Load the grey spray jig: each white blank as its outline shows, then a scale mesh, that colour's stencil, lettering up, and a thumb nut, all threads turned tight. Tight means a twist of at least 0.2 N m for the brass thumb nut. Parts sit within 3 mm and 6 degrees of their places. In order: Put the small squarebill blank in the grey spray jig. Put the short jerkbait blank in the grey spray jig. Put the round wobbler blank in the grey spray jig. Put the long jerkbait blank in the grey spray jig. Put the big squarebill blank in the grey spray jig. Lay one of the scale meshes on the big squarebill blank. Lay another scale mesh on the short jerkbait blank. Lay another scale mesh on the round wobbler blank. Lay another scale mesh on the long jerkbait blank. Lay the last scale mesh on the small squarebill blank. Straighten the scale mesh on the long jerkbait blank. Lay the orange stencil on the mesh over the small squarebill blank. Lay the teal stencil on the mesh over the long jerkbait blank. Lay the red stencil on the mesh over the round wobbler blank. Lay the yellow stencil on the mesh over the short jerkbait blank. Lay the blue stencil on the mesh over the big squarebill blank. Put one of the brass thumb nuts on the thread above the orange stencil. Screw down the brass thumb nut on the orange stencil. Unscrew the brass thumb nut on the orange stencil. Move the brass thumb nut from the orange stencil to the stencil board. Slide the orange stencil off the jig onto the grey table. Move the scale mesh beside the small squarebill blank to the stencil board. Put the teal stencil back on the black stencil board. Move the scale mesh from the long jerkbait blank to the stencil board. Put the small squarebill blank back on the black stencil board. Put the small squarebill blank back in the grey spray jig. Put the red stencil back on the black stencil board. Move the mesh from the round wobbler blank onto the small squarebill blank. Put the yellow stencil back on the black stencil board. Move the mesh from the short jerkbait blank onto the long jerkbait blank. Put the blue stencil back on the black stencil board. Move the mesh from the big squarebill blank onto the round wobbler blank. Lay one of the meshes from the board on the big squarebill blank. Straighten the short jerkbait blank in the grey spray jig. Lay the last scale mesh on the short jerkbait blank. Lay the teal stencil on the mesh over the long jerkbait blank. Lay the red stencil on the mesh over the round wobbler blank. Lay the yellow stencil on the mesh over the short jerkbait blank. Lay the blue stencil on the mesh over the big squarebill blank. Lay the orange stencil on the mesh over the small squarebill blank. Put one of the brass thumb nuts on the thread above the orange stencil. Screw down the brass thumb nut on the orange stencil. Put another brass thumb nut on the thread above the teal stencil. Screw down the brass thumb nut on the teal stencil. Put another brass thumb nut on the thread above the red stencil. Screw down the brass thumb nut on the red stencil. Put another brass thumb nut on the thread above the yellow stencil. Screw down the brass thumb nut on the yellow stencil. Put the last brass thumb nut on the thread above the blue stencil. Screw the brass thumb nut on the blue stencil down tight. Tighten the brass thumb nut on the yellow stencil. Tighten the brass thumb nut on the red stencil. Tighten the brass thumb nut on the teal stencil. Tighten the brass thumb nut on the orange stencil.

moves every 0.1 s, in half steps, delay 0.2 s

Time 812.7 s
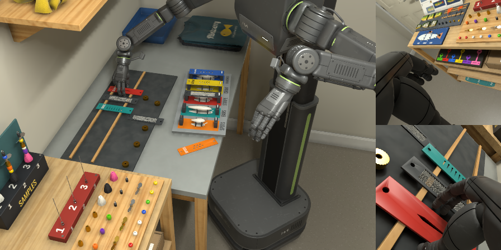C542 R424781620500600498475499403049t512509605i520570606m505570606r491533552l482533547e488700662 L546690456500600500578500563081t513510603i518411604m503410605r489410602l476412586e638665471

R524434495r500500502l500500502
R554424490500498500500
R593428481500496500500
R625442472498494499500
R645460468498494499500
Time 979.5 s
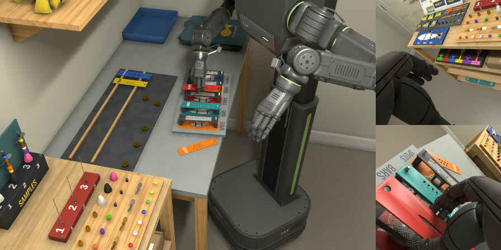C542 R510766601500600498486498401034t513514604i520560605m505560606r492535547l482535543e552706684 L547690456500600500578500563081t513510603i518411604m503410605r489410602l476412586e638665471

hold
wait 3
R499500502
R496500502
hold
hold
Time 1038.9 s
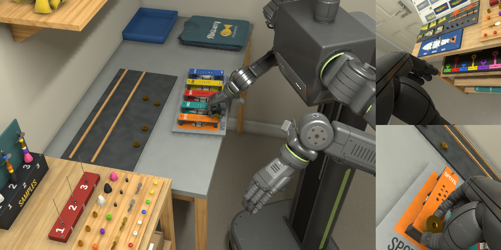C542 R522770560499600500400499502014t514521604i513557605m505538552r491536547l482535543e593713619 L538693399500600500591500543081t513510603i518411604m503410605r489410602l476412586e630668393

R503500500498358499500t499494500i500505500m500500505r500498503l500499503
R503498502500374497500t499495500m500500505r500498506l501498505
R501496506500394497500t499498500m500500505l500499503
R500496510500408497500t499500500m500500505l500500502
R500498510500414500500m500499504r500500502l500500501
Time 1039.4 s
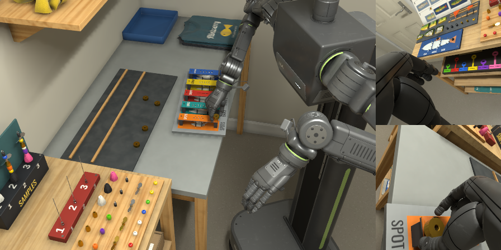C542 R522770559500600501442500419023t513515604i512563605m505537557r491534551l482534547e557686636 L537693400500600500591500543081t513510603i518411604m503410605r489410602l476412586e630668393

R498498509500414500500t500501500r500500502l501500501
R500496503497410500500m500500501l501500501
R501496498497400498500t500505500i500495500l501499502
R504496495497382498500r500500501
R504496495497376498500t500505500i500495500
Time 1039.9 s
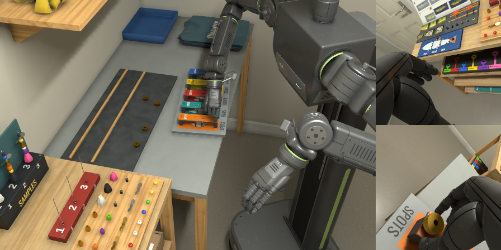C542 R522770561499600502503502400022t513515604i513563605m505536562r491534555l482533548e547682634 L537693400500600500591500542081t513510603i518411604m503410605r489410602l476412586e630668393

R502494497497384498500t500504500i500494500
R500496500498420499500t500504500
R500498500501476498500t500501500i500499500
R502500501501532498500t500505499i501495499r500500499
R503500502500574500500t501510497i502489496m500500497r500500497l500500498
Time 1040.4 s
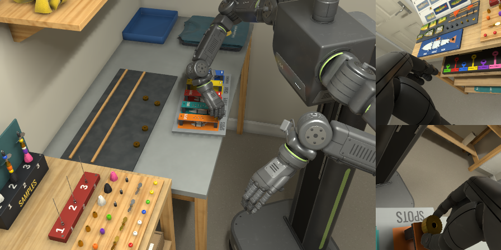C542 R522770560500600499571500429013t513521605i513556606m505537562r491534556l482532550e541692628 L537693400500600500591500543081t513510603i518411604m503410605r489410602l476412586e630668393

R502500501500596500500t501514496i502486495
R500500503502606501500l501500498
R500500503502608501500t503515496i501487496m500500497r500500498l501501498
R500498503499602502500t504514496i502486496r500500498
R502498501496594502500m500500497r500500498l500500498
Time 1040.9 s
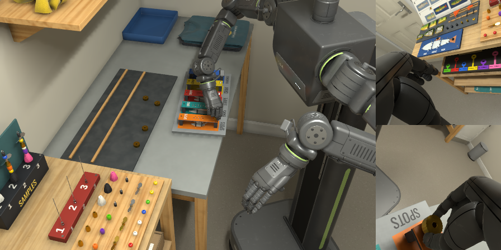C542 R522770560500600502521502402010t511523604i513555605m505537559r492534553l482532548e546683634 L538693400500600500591500543081t513510603i518411604m503410605r489410602l476412586e630668393

R503498500496590502500t502512497m500500497r500500498l500500498e547502514
R504498498496590502500
R501498498496596502500m500500498r500500498l500501498
R500498500498604503500t504514496m500501498r500501498e626582491
R500498503499610504500
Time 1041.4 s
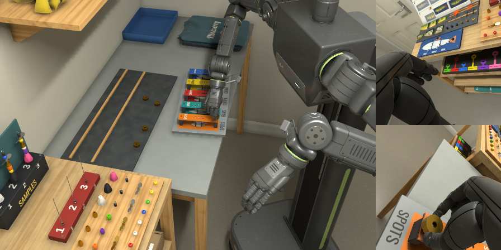C542 R522770560501600501454501411010t510523604i513554605m506537555r492534550l482533545e557684637 L537693400500600500591500542081t513510603i518411604m503410605r489410602l476412586e630668393

R501498506500612503500
R501498506502614501500t507515496i501489496m500500499r500501499l500501499
R500498503502614501500
R500498503502606501500
R502498501502592501500
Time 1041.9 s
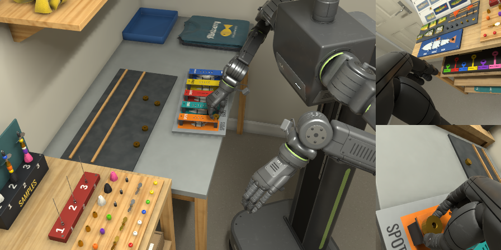C542 R521770560500600500405500470011t512522604i513554605m506538553r492535548l482535543e588708624 L538693400500600500591500543081t513510603i518411604m503410605r489410602l476412586e630668392

R502498501499566502500t501508498i501494498e553556407
R502498501499538502500t499500500i500499500
R500498500499502502500t499499500i500501500
R499500502502464501500t500498500i500501500
R499500502503424500500t500498500i500501500e435430606
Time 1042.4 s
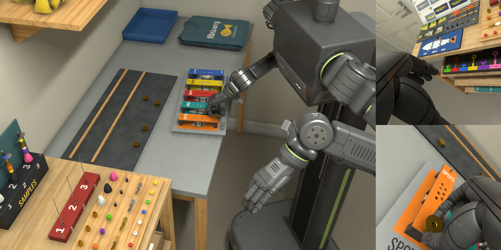C542 R522770560500600499402500521012t512522604i513555605m506538552r492535548l482535543e600719608 L538693399500600500591500543081t513510603i518411604m503410605r489410602l476412586e630668392

R500500503501390498500t500497500i500502500
R502500501500368500500t500494500i500506500m500499504r500500501l500499503
R501500498498358499500t500495500i500506500m500500505r500499505
R501498498498366499500t500497500m500500505l500499505
R500498503500384497500m500500505r500499503
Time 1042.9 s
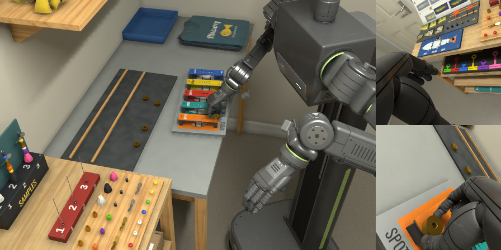C542 R522770559499600501411500455019t512517604i512560605m506537554r492535548l482534544e576698632 L538693400500600500591500543081t513510603i518411604m503410605r489410602l476412586e630668393

R501496508500402497500i500501500m500500504r500500502
R499496512500412500500m500499504r500500502l500500501
R499496512500414500500l500500501
R498498506500412500500r500500502
R500496500498408499500t500503500i500498500l501499501
